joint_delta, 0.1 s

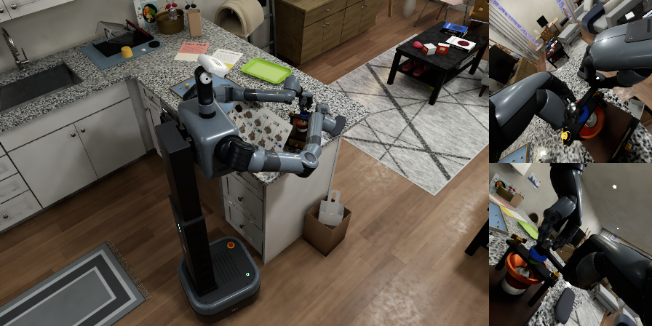R joints 61 27 -60 72 91 -18 -27, 709 109 211, 29 49 -82, 42 71 57, 0, tips 17 36 123, 24 48 123, 6 56 125, -14 43 56. L joints 44 41 -42 98 27 -85 64, 665 175 225, 0 -1 -100, -96 -28 0, 21, tips 17 -28 123, 25 -66 125, 6 -65 125, -13 -40 65. Torso joints 840. Base. Camera -353 -1154 1494, 31 63 -71, 89 -46 -2

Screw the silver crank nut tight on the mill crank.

R499499500499498504500500t500509497i500497498m500487493r500500500 L524448488457441396634481t501484496i499508498m500506497r500499498 B500500500
